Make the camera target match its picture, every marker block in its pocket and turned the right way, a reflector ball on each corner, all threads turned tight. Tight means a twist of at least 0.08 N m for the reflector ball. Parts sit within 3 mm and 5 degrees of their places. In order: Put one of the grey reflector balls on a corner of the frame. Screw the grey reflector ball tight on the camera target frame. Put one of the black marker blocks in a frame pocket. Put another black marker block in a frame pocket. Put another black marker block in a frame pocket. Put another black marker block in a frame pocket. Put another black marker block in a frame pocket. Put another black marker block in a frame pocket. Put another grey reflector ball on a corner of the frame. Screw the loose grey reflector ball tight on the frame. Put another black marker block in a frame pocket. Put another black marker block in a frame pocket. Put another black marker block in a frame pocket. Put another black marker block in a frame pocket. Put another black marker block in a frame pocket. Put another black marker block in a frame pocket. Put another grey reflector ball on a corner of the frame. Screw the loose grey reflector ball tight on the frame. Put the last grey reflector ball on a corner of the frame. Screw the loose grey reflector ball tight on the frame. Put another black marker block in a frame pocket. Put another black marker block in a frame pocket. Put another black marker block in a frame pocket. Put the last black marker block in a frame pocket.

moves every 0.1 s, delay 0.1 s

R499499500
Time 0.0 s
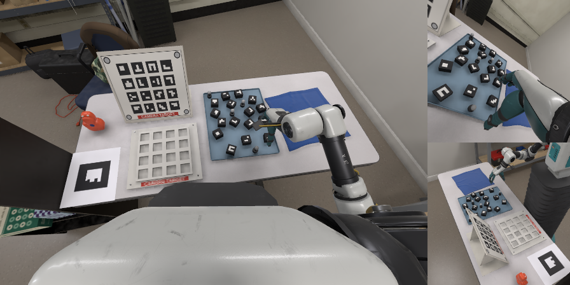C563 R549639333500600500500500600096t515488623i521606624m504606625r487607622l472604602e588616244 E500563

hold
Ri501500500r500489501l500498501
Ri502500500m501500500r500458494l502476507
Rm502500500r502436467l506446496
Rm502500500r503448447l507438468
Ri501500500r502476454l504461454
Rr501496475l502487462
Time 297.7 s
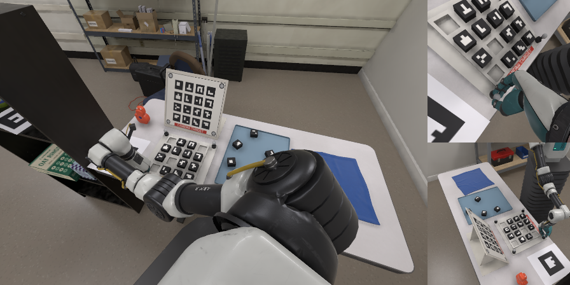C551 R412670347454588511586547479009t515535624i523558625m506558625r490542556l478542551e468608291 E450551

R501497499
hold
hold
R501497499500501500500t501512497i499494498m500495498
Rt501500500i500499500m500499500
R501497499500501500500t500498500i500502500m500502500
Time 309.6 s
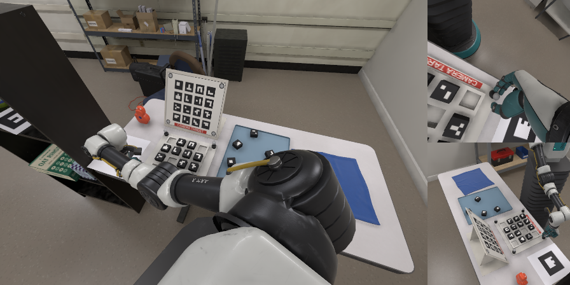C551 R412669347511588546479547414025t515527624i524567625m506567625r490540566l479539560e465603295 E450551

R505499499499443500500
R504498501500445500500
R503498501500455500500
R502499499500468500500
R501498499500481500500
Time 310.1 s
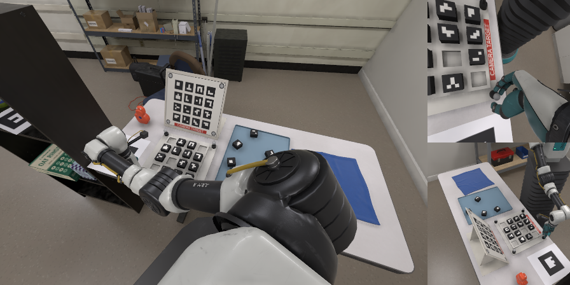C551 R412670347471588537553547430025t515527624i524567625m506567625r490540566l479539560e466606292 E450551

hold
hold
hold
hold
R500499499t500503500i500495500m500495500
hold
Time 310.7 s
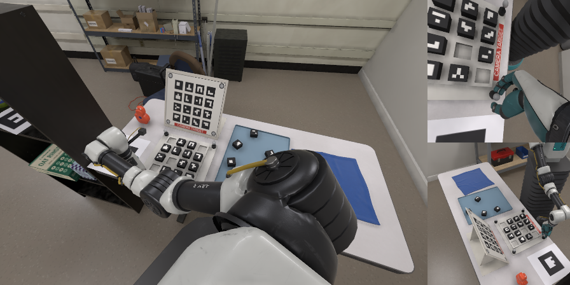C551 R412669347467588534561547436025t515527624i524567625m506567625r490540566l479539560e466606292 E450551

R500499499i500495500m500495500
Rt500503501i499494500m500495500
Rm500495500
Rt500503500m500500499
R499498499501506500500t500506500i500500499m500501500
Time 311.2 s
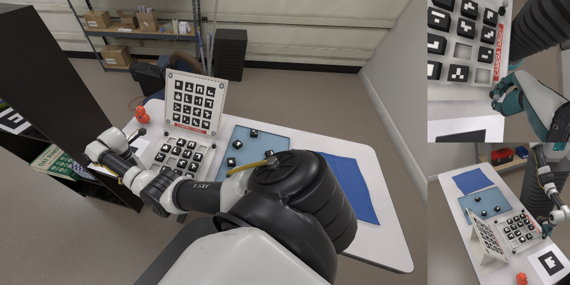C551 R412670347467588533561547436014t515531625i524560626m506560626r490540566l479539560e466606292 E450551

R498498499501516500500
R498498498500531500500t500501500i500498499
R497498498500543500500t501508497i499492498m500494497r500500499l500500499
R496499498500552500500t503517493i498487496m499489495r500500497l500500497
R496498498500556500500t503524490i497485495m499486493
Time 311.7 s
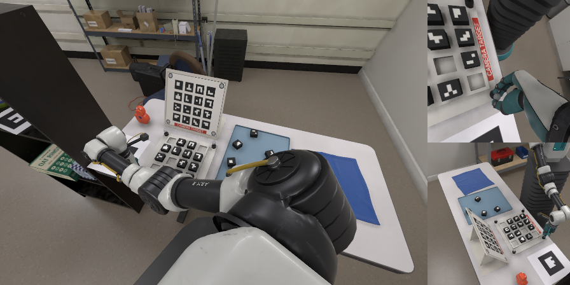C551 R412670347487588545526547416011t515535624i524559625m507562625r490540566l479539559e465605294 E450551

R496497499500557500500m499488494r500500497
R495497500500558500500r500500497l501501498
R495497501501558501500r500500497l501501498
R496497502501558501500t503516495i498490497m500492497r500500497l501501498
R497497503501557501500t503518493i497489496m500491496r500500497l500500498
